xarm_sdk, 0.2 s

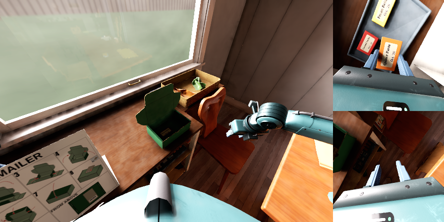R 416 -323 182, 37 -4 -93, -10 -99 0, 43. L 330 644 76, 17 -16 -97, -68 -73 0, 51. Base. Camera 112 -4 614, 74 -3 -67, -4 -100 0
right.set_servo_cartesian([415.8, -322.9, 181.8, 179.8, -21.6, -5.8])
right.set_gripper_position(328)
left.set_servo_cartesian([330.0, 644.4, 76.1, -179.8, -13.7, -43.1])
left.set_gripper_position(396)
base.move(0.0, 0.0, 0.0)

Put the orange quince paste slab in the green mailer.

right.set_servo_cartesian([415.9, -322.9, 181.8, 179.8, -21.6, -5.8])
left.set_servo_cartesian([353.5, 609.2, 117.8, -179.9, -13.8, -43.7])
left.set_gripper_position(359)
base.move(0.0, -0.2, 0.0)
